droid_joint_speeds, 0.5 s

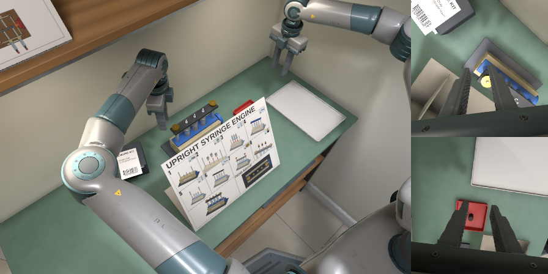R joints 108 38 -110 74 -74 85 -68, 719 -325 220, 0 1 -100, -98 -18 0, 38. L joints 101 27 -98 77 -80 89 -74, 712 175 211, 1 0 -100, 84 -54 1, 32. Torso joints 685. Base. Camera 138 333 977, 49 -27 -83, -49 -87 0

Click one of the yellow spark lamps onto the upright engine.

[0.00, 0.00, 0.00, 0.00, 0.00, 0.00, 0.00, 0.70, -0.04, 0.40, -0.11, 0.12, -0.06, -0.10, 0.33, 0.75, -0.001, 0.000, 0.000, 0.000]
